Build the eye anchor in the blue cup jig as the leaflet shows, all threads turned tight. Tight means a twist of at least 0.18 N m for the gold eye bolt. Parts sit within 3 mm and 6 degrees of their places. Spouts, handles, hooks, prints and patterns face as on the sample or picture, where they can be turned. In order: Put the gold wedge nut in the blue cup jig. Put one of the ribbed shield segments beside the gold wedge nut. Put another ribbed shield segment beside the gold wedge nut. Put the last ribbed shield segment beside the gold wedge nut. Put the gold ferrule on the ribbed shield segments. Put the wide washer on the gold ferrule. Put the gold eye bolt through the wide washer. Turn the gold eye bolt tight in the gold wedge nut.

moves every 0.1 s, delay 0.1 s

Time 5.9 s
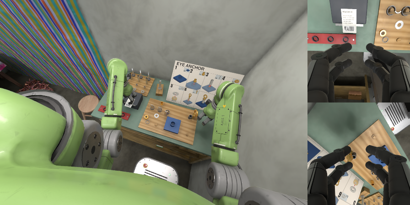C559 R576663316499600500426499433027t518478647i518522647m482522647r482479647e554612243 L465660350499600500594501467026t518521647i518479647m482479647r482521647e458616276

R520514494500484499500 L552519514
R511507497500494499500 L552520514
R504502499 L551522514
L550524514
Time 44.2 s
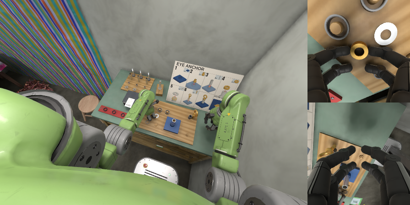C560 R581668311500600500505500400009t518487647i518513647m482513647r482487647e554618240 L490711347500600500553500415027t518522629i518479629m482481629r482520629e463621279

L505485496i500505500
L514474490
L524467484t500496499i500506498m500502500r500497500
L532464480t500496499
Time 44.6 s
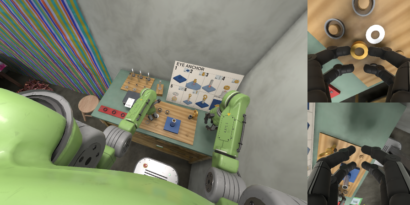C560 R581668311500600500505500400009t518487647i518513647m482513647r482487647e554618239 L494704344500600500553500415026t518521630i518480631m482484628r482517628e463619277

L536463478
L539464476
L540466475
L542470474
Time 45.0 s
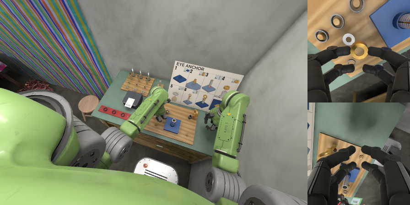C559 R581668311500600500505500400009t518487647i518513647m482513647r482487647e554618240 L509690335500600501553501415026t518521631i518480630m482485628r482515628e464613273

L542475473
L539486476
L532498480
L520509487
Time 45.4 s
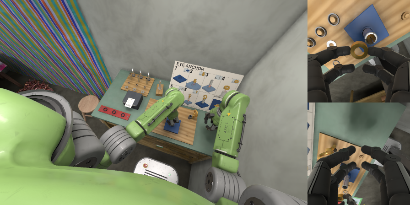C559 R581668311500600500505500400009t518487647i518513647m482513647r482487647e553618240 L526682324500600501553501415026t518521631i518480630m482485628r482515628e469609273

L509513493
L502510497
hold
hold
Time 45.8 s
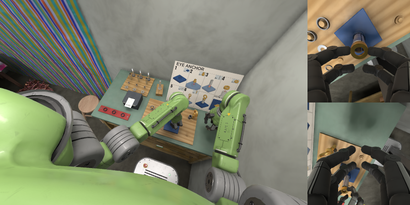C560 R581668311500600500505500400009t518487647i518513647m482513647r482487647e553618240 L529686323500600500553500415026t518521631i518480630m482485628r482515628e471610273

hold
L499501500
L500503500
Re500499501 L500505500e501508501
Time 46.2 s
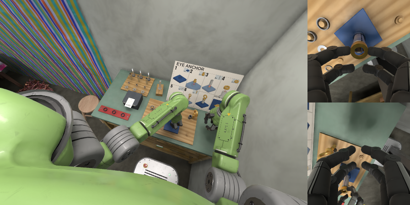C559 R581668311500600500505500400009t518487647i518513647m482513647r482487647e553618240 L529686323500600500553500415026t518521631i518480630m482485628r482515628e471611273

Re500498500 L499506499e500511500
L499507499
L499506499
L499504499
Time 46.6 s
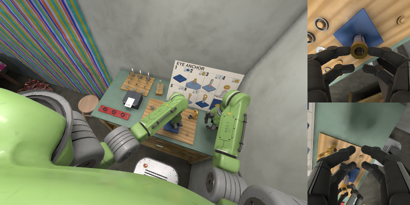C560 R581667311500600500505500400009t518487647i518513647m482513647r482487647e553616240 L529688323500600500553500415026t518521631i518480630m482485628r482515628e471613273

hold
hold
Lt500497499i500505499
Lt500499500i500502500
Lt500501500i500499500m500499500r500501500
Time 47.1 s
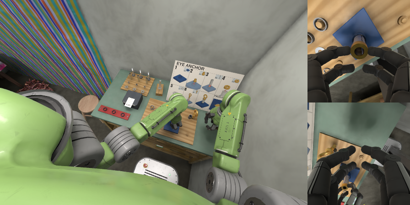C559 R581667311500600500505500400009t518487647i518513647m482513647r482487647e553616240 L529689323500600500553500415026t518521631i518480631m482485628r482515628e471613273

Lt500502500m500498500r500502500
Li500498499m500497500r500503500
Lt500503499i500498499m500497500r500503500
Lt500505500i500494500m500492501r500507501
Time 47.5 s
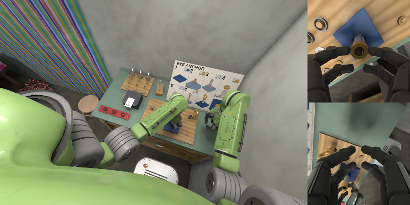C559 R581667311500600500505500400009t518487647i518513647m482513647r482487647e553616240 L529689323500600500553500415029t518523631i518478631m482483629r482517628e471613273

Lt500505500i500494500m500490501r500509501
Lm500491501r500509501
Lm500494501r500506501
L500498499m500497501
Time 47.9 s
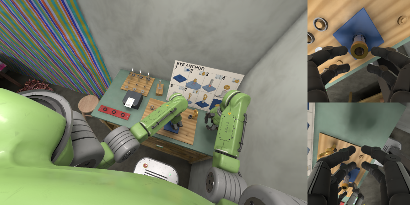C559 R581667311500600500505500400009t518487647i518513647m482513647r482487647e553616240 L529689323500600500553500415040t518528631i518472631m482474629r482526629e471613273

L499492499
L498485500r500501501
L489478506500498500500
L479477513500494500500
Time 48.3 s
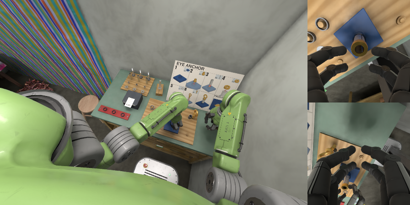C560 R581667311500600500505500400009t518487647i518513647m482513647r482487647e553616240 L528685323500600500554500416041t518529631i518472631m482472630r482528630e470611273

L466487521500487500500
L457502527500481500500
L455520527500476500500
L460533525500475501500
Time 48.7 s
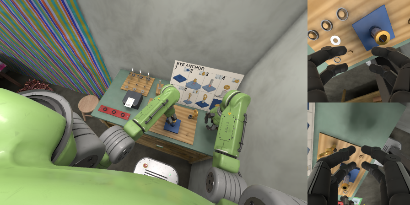C559 R581667311500600500505500400009t518487647i518513647m482513647r482487647e553616240 L516681331501600500566499425041t518529631i518472630m482472630r482528631e466610273

L470544518500478501500
L480548512501482501500
L489541506501489500500
L496527502
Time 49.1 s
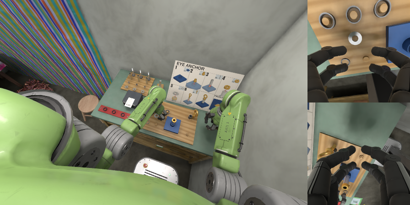C560 R581667311500600500505500400009t518487647i518513647m482513647r482487647e554616240 L504697339500600499586499450041t518529631i518472631m482472630r482528631e465615276

L499513500501499500500
hold
L500500499
hold
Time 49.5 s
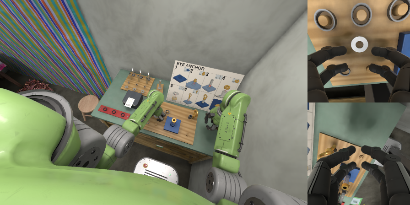C560 R581667311500600500505500400009t518487647i518513647m482513647r482487647e554616240 L503704340500600500588500453041t518529631i518472631m482472630r482528631e465618277

L500500499
L500502499
L500505499
L500510499
